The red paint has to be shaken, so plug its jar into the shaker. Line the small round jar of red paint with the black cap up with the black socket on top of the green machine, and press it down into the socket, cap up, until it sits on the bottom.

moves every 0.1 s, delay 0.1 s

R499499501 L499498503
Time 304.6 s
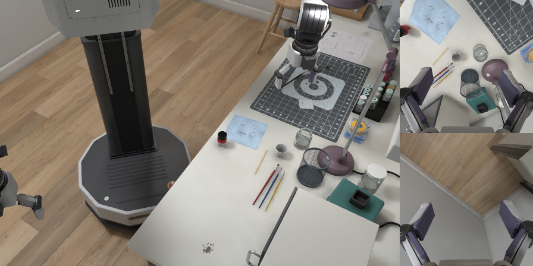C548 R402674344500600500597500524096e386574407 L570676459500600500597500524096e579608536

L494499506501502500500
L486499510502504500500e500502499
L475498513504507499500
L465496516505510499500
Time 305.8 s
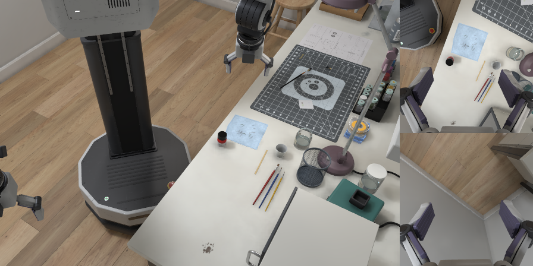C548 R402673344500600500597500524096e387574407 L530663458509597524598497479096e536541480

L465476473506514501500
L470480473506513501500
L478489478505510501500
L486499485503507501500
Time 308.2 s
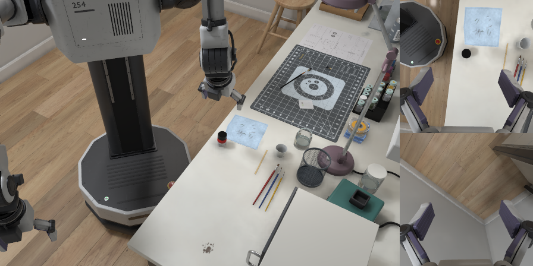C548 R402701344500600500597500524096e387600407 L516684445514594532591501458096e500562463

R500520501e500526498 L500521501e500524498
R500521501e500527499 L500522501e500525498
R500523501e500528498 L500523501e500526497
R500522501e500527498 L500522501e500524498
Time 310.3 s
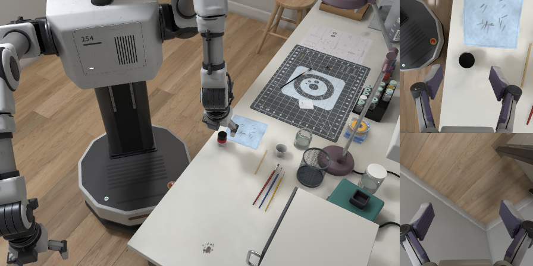C548 R402724344500600500597500524096e387624407 L517716447514594532591501458063e504593458

L502523507499500500492
L502516505
L501510504
hold
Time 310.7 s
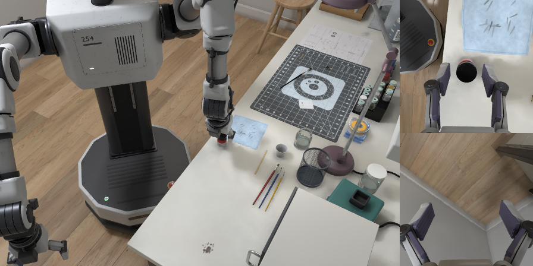C548 R402724344500600500597500524096e387624407 L518725450514594532591501459050e508598454

L500501502
hold
L500500501500500500460
L500499500500500500460
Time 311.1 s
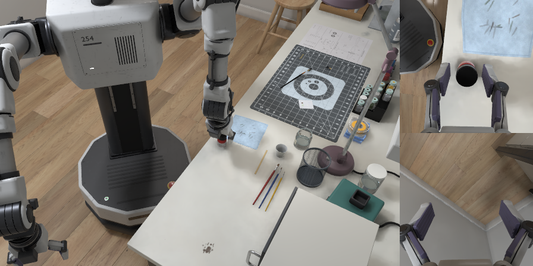C548 R402724344500600500597500524096e387624407 L518726450514594532591500458050e508598453

L500499501500500499460
L500499501500500499465
L500500501500500500500
hold
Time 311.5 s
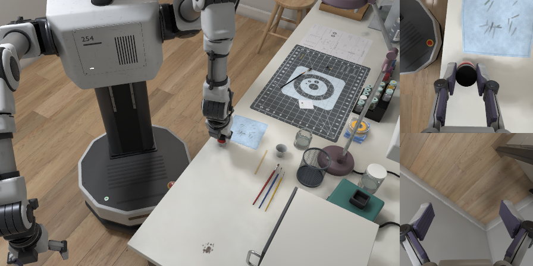C548 R402724344500600500597500524096e387624407 L519725450515594532591500458030e507598453

hold
hold
hold
hold
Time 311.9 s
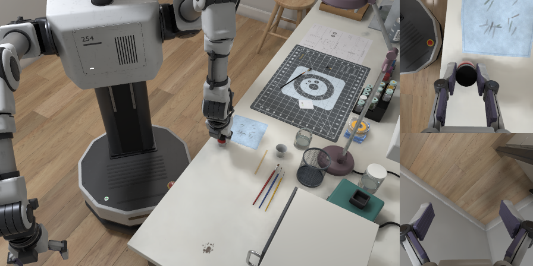C548 R402724344500600500597500524096e387624407 L519725450514594532591500458030e508598453

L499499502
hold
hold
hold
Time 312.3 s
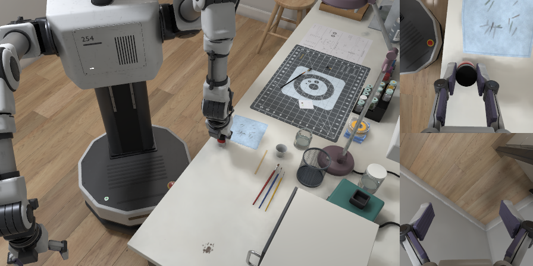C548 R402724344500600500597500524096e387624407 L518725450514594532591500458030e507598453

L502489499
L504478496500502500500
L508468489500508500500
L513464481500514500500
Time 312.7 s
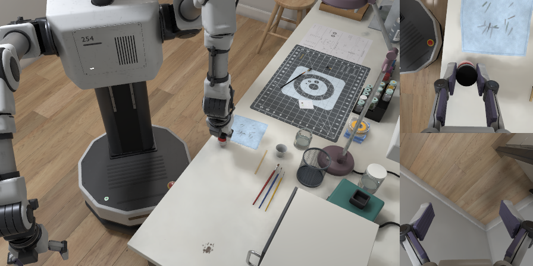C548 R402724344500600500597500524096e387624407 L520720449515594531590500457030e507593458

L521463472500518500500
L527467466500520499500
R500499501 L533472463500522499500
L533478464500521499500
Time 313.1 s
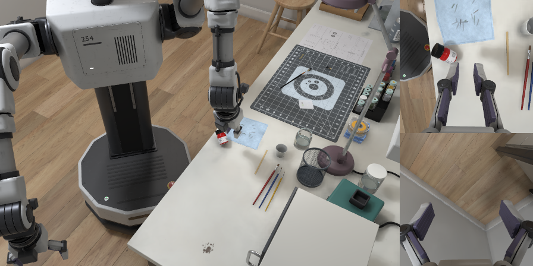C548 R402724344500600500597500524096e387624407 L528706437522594527577500436001e510588465

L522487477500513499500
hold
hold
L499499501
